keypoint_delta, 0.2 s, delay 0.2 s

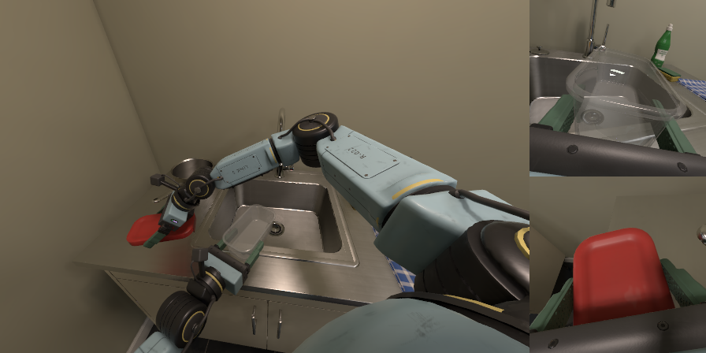R -312 403 340, -74 66 -15, -20 0 98, 97. L -51 418 309, 50 6 86, 86 0 -50, 77. Camera 683, 0 56 83, 100 0 0

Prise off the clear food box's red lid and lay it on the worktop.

R447546487468500548523500539 L500501500494499503506499496
